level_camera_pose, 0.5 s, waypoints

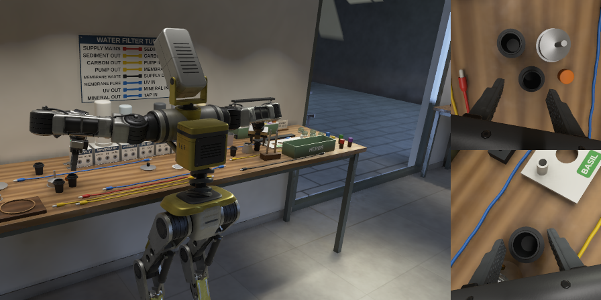R 239 680 2245, 8 87 49, 99 0 -16, 60. L -600 626 1569, -16 99 -6, -36 0 93, 61. Base. Camera 727, 2 31 95, 100 -7 0
R560670811508587549599500484060 L350656642484599494464500593061 B500500500

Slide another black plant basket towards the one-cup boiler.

R557659806508587549599500484068 L350656642484598493464500593061
